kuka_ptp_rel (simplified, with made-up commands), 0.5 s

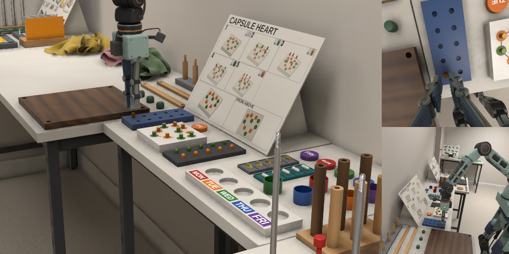R joints 0 52 18 95 -25 37 32, 544 118 64, 0 -1 -100, 0 -100 1, 16. Torso joints 436. Base. Camera -197 -1340 535, 51 80 -32, 84 -54 0

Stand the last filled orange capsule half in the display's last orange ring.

PTP_REL {A1 -0.33, A2 1.26, A3 -0.46, A4 -0.22, A5 -0.45, A6 -1.05, A7 -0.12}
